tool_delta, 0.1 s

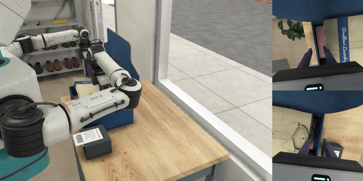R -141 572 887, 8 100 3, 41 -1 -91, 49. L -278 574 1192, 1 100 1, 41 0 -91, 50. Base. Camera 1513, 0 49 87, 100 0 0

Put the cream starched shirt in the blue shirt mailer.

R499500516501500498501 L496502516499500498501 B500500500
